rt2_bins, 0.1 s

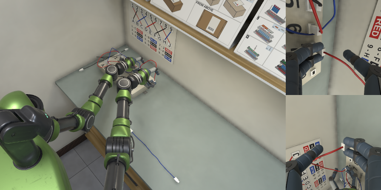R 757 302 202, 78 3 -63, -63 -3 -78, 38, tips 0 -28 146, 12 27 147, -12 26 147. L 831 505 102, 79 -1 -61, 61 2 79, 36, tips 0 27 146, 12 -26 146, -12 -26 147. Base. Camera 52 -406 1218, 43 49 -76, 75 -66 0

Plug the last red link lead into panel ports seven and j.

0 128 128 128 128 128 128 179 128 128 128 128 128 128 128 128 128 128 128 128 128 128 128 181 128 128 128 128 128 129 128 128 128 128 128 128
